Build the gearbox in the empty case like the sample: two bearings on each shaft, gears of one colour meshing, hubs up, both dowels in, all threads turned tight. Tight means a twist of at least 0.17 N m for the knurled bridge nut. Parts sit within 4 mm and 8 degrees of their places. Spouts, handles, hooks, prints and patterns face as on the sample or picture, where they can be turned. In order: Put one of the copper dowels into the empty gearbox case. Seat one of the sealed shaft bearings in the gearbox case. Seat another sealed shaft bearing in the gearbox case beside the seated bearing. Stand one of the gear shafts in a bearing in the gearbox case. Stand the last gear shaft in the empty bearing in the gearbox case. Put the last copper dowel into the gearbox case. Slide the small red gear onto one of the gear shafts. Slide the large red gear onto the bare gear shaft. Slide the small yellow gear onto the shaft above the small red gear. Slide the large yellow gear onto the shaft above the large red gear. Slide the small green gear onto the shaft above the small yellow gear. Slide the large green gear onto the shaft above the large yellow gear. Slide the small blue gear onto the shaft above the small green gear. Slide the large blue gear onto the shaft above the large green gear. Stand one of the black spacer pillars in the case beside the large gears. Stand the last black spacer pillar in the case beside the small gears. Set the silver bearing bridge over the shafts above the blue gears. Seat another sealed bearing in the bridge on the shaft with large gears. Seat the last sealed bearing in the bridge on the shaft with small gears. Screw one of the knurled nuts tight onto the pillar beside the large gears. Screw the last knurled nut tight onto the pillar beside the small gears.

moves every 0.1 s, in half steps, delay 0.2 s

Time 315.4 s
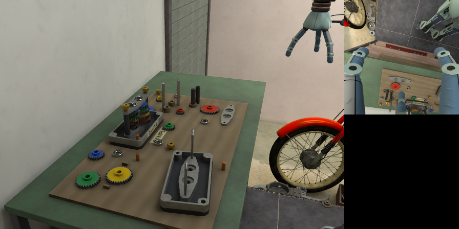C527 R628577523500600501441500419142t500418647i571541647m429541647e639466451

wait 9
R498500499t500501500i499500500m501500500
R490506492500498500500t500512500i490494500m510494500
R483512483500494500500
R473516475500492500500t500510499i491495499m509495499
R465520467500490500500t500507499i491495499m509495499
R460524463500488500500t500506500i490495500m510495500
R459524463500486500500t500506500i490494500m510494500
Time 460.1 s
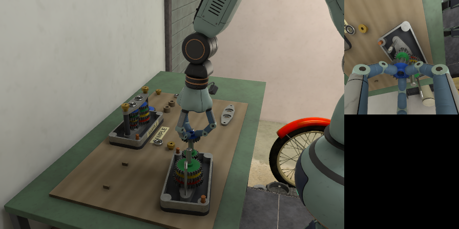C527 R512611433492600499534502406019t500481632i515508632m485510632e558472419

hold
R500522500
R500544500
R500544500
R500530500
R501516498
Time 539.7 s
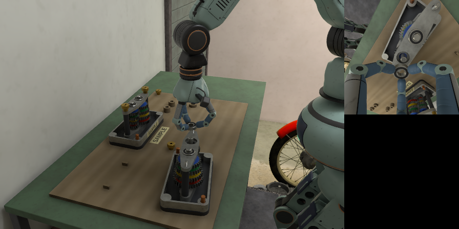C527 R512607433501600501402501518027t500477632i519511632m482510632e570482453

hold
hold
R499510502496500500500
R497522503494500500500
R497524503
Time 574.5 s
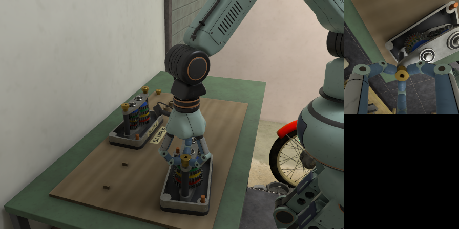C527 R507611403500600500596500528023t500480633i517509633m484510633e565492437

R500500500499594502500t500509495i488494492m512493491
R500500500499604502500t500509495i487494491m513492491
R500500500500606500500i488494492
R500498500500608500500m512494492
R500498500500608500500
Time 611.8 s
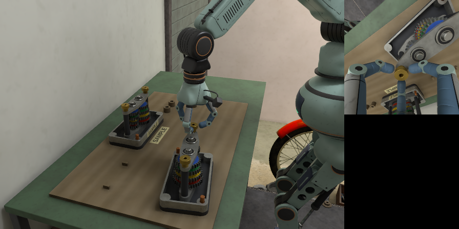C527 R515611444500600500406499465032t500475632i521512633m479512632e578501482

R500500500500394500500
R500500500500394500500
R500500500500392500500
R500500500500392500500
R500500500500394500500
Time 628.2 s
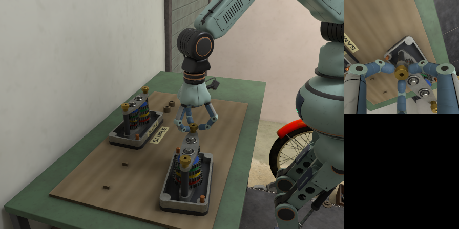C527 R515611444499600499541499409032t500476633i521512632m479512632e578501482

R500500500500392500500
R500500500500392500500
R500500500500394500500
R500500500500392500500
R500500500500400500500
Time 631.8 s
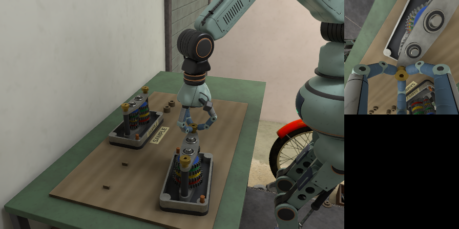C527 R515612444500600500408500538020t500482632i516508632m484509632e577501482

R500498500500608500500
R500498500500608500500i486495491
R500498500500606500500
R500498500500608500500
R500498500500608500500
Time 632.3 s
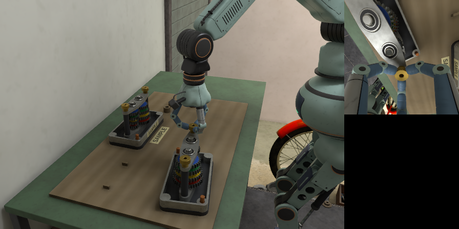C527 R515612444500600499484501599020t500482632i516509632m484509632e577501482

R500498500500608500500
R500498500500602500500
R500498500500562500500
R500498500502520501500
Rt500506496i489496493m511495493
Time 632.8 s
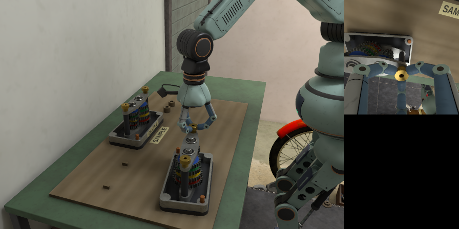C527 R515612444500600499571501570020t500482632i516509632m484509632e577501482

R500498500500500500500t500505497i491497495m509496495
Rt500504498i493498496m507497496
Rt500501500i497499499m502499499
R500498500500498500500t500499500i501500500m499500500
R500498500500496500500t500497500i503501500m498501500
R502500501500494500500t500495500i504502500m497502500
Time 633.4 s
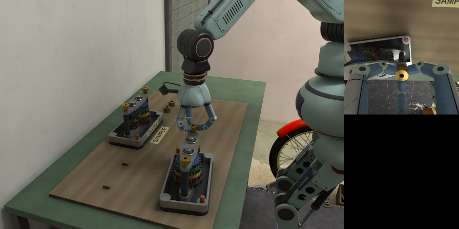C527 R515611444500600499574501567022t500481632i516509633m483510632e577501482

R502500501500480500500
R500500500500462500500t500498500m498501500
R500500500500434500500t500499500i501501500m498501500
R500500500500406500500i501501500
R500500500500396500500
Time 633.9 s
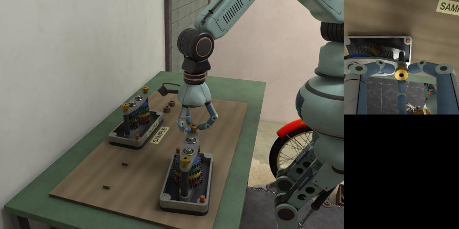C527 R515611444500600499549501587031t500476632i520511633m480512633e578501482

R500500500500392500500
R500500500500392500500
R500500500500392500500
R500500500500392500500
R500500500500392500500
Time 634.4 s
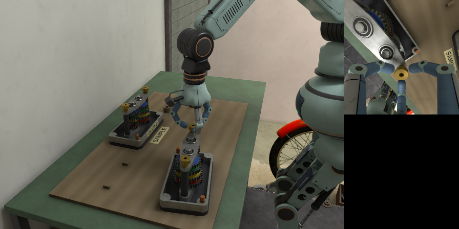C527 R515611444500600499462500592032t500476632i521512633m479512633e578501482

R500500500500394500500
R500500500500392500500
R500500500500394500500
R500500500500392500500
R500500500500392500500
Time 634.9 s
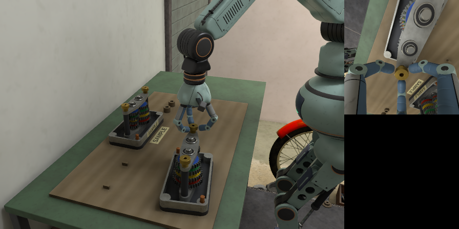C527 R515611444500600500401500515032t500476632i521512633m479512633e578501482

R500500500500394500500
R500500500500392500500
R500500500500392500500
R500500500500394500500
R500500500500394500500
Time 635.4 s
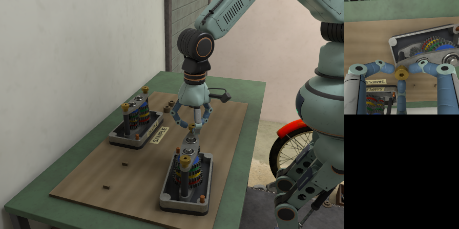C527 R515611444499600500436499423032t500476632i521512633m479512633e578501482

R500500500500392500500
R500500500500392500500
R500500500500392500500
R500500500500392500500
R500500500500394500500
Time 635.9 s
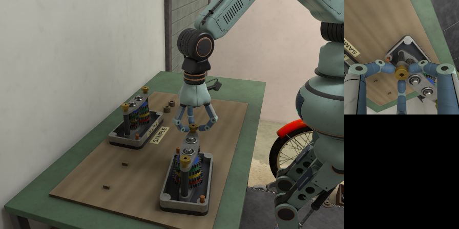C527 R515611444500600499532499405032t500476632i521512633m479512633e578501482

R500500500500392500500
R500500500499394502500
R500500500499394502500
R500500500500392500500
R500500500500400500500
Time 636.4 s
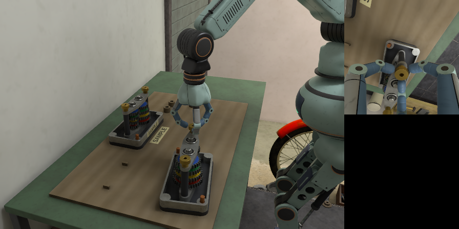C527 R515611444499600499597500478032t500476632i521512633m479512633e578501482

R500500500500438500500
hold
hold
hold
Rt500505501i495498500m504497500
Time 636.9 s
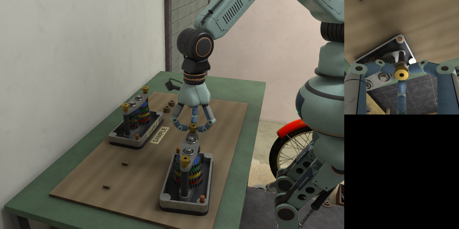C527 R515611444500600499594500535032t500476632i521512633m479512633e578501482

hold
R500502500500502500500t500505500i495497500m504498500
R500502500500508500500t500504500i495497500m505498500
R500502500500520500500t500499499i499499499m501500499
R500502500500538500500t500502497i494497496m505497496
R500502500500566500500t500506495i489494492m510493493
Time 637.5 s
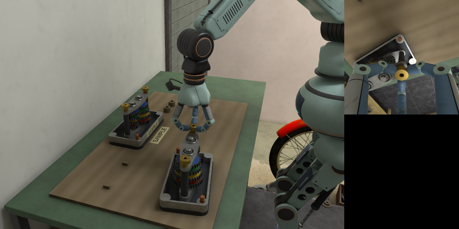C527 R515611444500600499595501530022t500481633i516510633m483510633e577501482

R500500500500594500500t500509494i487493490m513492491
R500500500500606500500t500508495i488493491m512493492
R499498502500608500500t500508496
R499498502500608500500
R500498500501608498500
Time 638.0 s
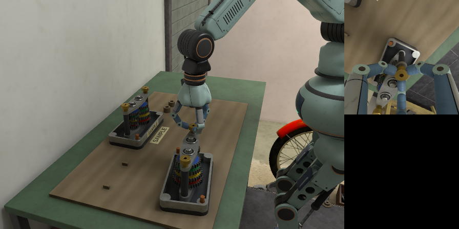C527 R515612444499600499590500456021t500481631i516509632m484509631e578501482

R500498500501606498500i488493492
R500498500500606500500
R500498500500608500500
R499498502500608500500
R499498502500608500500
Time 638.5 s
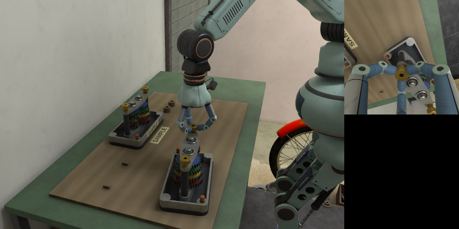C527 R515612444499600500509500400021t500481632i516509632m484509631e577501482

R500498500500608500500
R500498500500608500500
R500498500500608500500
R500498500499606502500
R500498500499606502500i487493491m511492493
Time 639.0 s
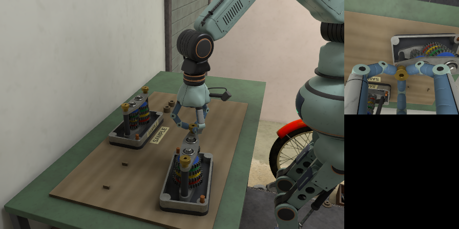C527 R515612444500600500419500441021t500481632i516509632m484509631e577502482

R500498500498608499500
R500498500498610499500
R500498500500608500500
R500498500500608500500
R500498500500608500500
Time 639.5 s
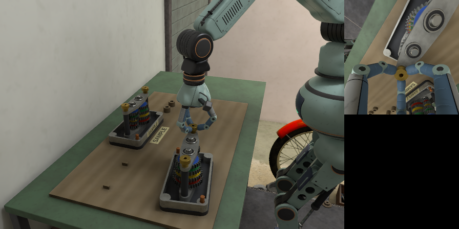C527 R515612444500600499407500538021t500481632i515509632m484509632e577501482

R500498500500606500500
R500498500500606500500
R500498500500606500500
R501498498500608500500
R501498498500608500500
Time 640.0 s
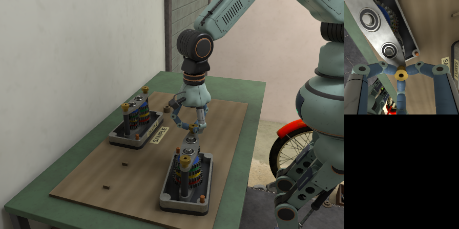C527 R515612444500600499484501599021t500481632i515509632m483508632e577501482

R500498500500608500500
R500498500500600500500
R500498500500562500500
R498498499500522500500
hold
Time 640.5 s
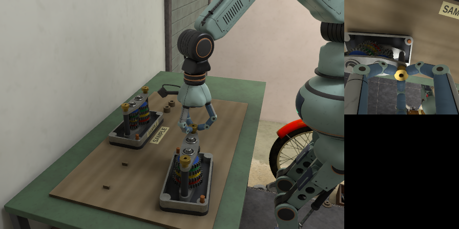C527 R515612444499600499573501568021t500481632i515509632m483509632e578501482

hold
Rt500506497i491494493m509494494
Rt500502499i497498498m503498498
R500498500500496500500t500499500i501500500m499500500
R500498500500492500500t500497500i503502500m497502500
R500500500501480498500t500495500i504502500m496502500
R500500500500462500500
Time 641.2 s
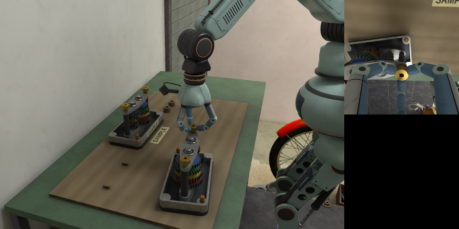C527 R515612444499600499573501568023t500480632i516510633m482509632e578501482

R500500500500434500500i503502500
R500500500502408501500i502501500m499501500
R500502500500398500500m500501500
R500500500500394500500
R500500500500396500500
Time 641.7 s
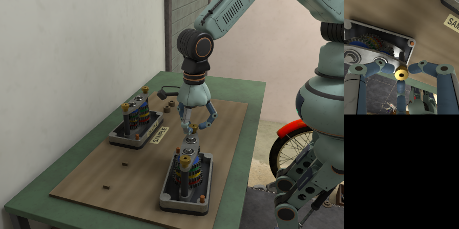C527 R515612444500600499523501597032t500476632i521512633m479511632e577501482

R500500500500394500500
R500500500500394500500
R500500500500396500500
R500500500500396500500
R500500500500396500500
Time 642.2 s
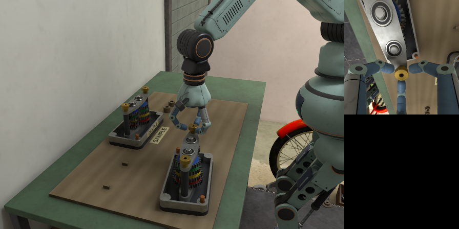C527 R515612444500600500423500564032t500476632i521512633m479512632e577501482

R500500500500394500500
R500500500500394500500
R500500500500394500500
R500498500500396500500
R500500500500394500500
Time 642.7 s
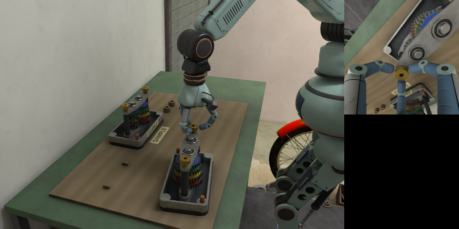C527 R515612444500600500402500481032t500476632i521512633m479512632e577501482

R500500500500396500500
R500500500500396500500
R500500500500396500500
R500500500500396500500
R500500500500402500500
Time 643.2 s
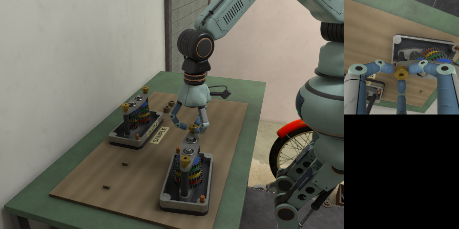C527 R515612444499600499463499407032t500476632i521512633m479512632e578501482

R500500500500438500500
hold
hold
R500500500500500500500
hold
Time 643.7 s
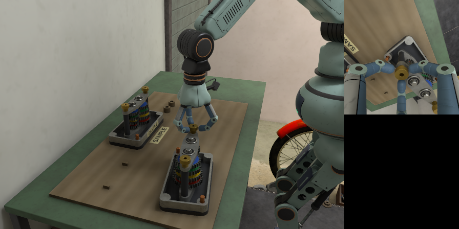C527 R515612444499600499519499402032t500476632i521512633m479512632e577501482

Rt500505500i496497500m504498500
hold
Rt500505500i496497500m504498500
R500502500500504500500t500503500i495498500m504498500
R500502500500508500500t500498500i500500499m504498500
R500502500500520500500t500499500i499499499m501500500
R500502500500536500500t500507496i489494492m510494493
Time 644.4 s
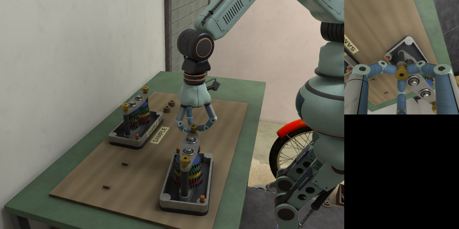C527 R515612444499600499517499401023t500481633i517510633m483510633e577501482

R499502502500562500500t500514492i481489486m517489486
R499500502500586500500t500512493i483491488m515490488
R499500502501596498500t500513492i481490486m518489486
R499500502501598498500t500514490i479488483m520488483
R500500500500596500500t500516488i477487480m522487480
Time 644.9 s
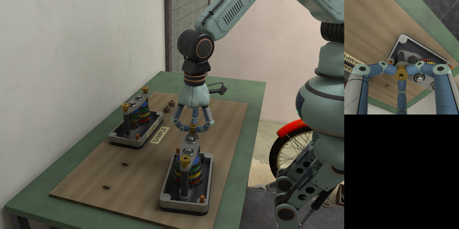C527 R515612444499600499463499407020t500481632i516509632m485510632e577502482

R500500500500596500500t500518487i475486478m524485478
R500500500500598500500
R500498500500598500500
R500498500500596500500
R500500500500598500500
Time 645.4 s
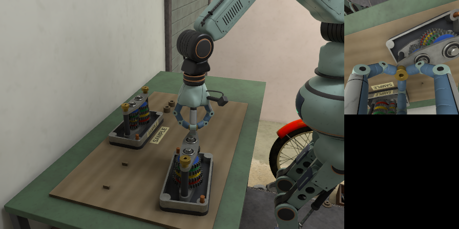C527 R515612444500600500403500474020t500482632i516509632m485510632e577502482

R500500500500598500500
R500500500500596500500t500517488i477487480m523486480
R500500500500598500500t500513491i481489485m519489485
R500500500500590500500i481490486m518489486
R500500500500556500500t500515490i478489483m519487483
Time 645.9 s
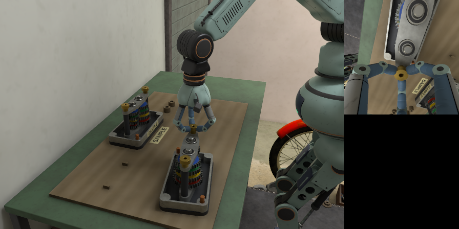C527 R515612444500600500421500561020t500482632i516509632m485510632e577502482

R498500499500520500500t500517488i475489480m520485481
Rt500518486i473488477m521483478
hold
R499500497500508500500i472489477
R499500497500544500500
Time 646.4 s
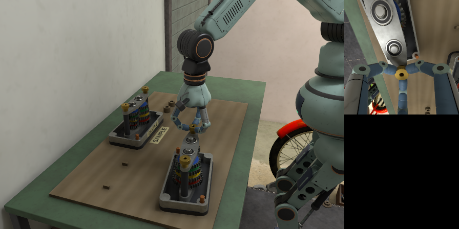C527 R515612444500600499446501584021t500481632i518507632m487511632e577501482

R498500499500584500500
R498500499500600500500
R496500499500598500500
R496500499500562500500i470491476m518481478
Ri469492476m516479480
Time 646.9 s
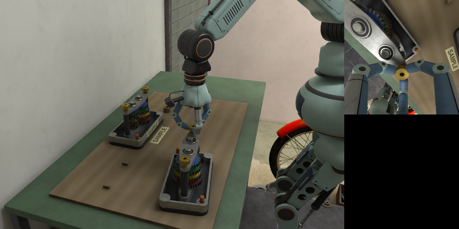C527 R515612444500600499503501600021t500481632i520506632m490513632e578501482

R495498502502506501500t500518486i467494476m514478481
hold
hold
Rt500514489i472493480m513485485
R495498502t500505497i490497496m504494496
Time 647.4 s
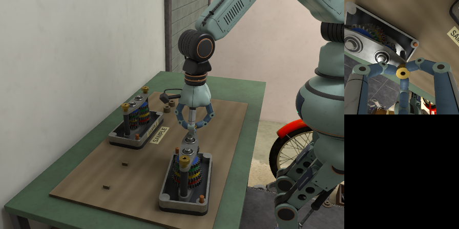C527 R515612444500600499521501598021t500482632i522505633m491512631e578501482

R496496500t500499500i500500501m499501500
R497492501500502500500t500497500i502502500m498502500
R505478498t500495500i504503500m496502500
R514462497t500490501i506508499m488504500
R530448490t500493500i503508500m488502501
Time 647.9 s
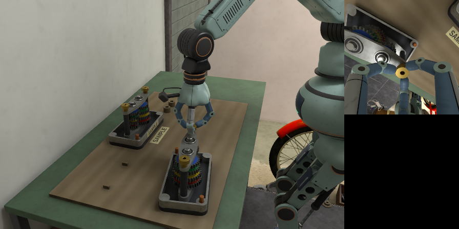C527 R515610444499600499522501598026t500478633i523506633m488514632e578500482

R542440484t500497500i500506500m491500501
R552438481i498503500
R552444481
R545452483i498500499
R534466489
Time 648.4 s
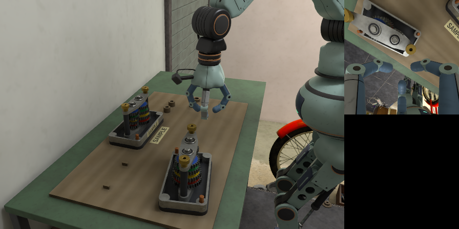C527 R527594440499600499522501598040t500472633i525514633m477514632e589487484

R519482495
hold
hold
hold
hold
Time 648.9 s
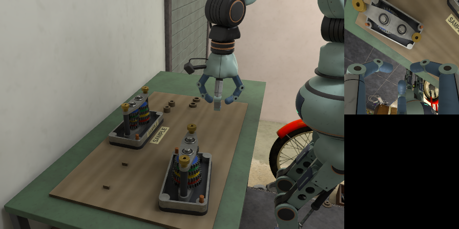C527 R531589438499600499522501598039t500472633i524513632m477514632e592483484

hold
hold
hold
hold
hold
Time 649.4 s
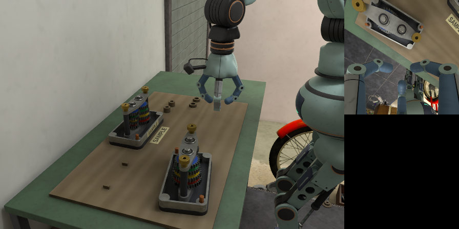C527 R531589439500600499522501598039t500472633i524513632m477514632e592484484

hold
hold
hold
hold
hold
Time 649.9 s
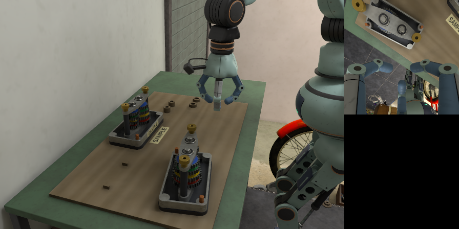C527 R531589439500600499522501598039t500472633i524513632m477514632e592484484

done
